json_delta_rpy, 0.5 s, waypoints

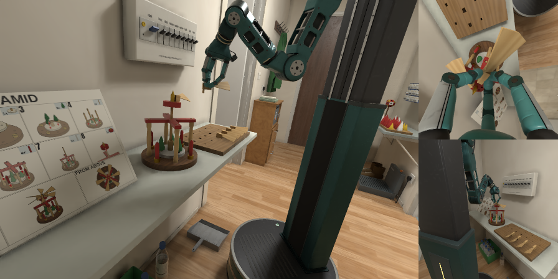R 454 -66 1063, 22 -2 -98, -6 100 -4, 6, tips 0 -20 152, 7 4 152, -5 3 153. Base. Camera 605 722 1112, -20 -92 -32, -98 18 9

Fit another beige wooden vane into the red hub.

{"arm": {"position": {"x": 9.2, "y": 20.7, "z": -37.8}, "rotation": {"roll": 1.9, "pitch": 0.7, "yaw": 0.5}, "grip": 0.00, "thumb": {"thumb_x": 0.0, "thumb_y": 11.3, "thumb_z": -4.7}, "index": {"index_x": -12.8, "index_y": -7.3, "index_z": -8.2}, "middle": {"middle_x": 15.2, "middle_y": -8.5, "middle_z": -9.8}}}
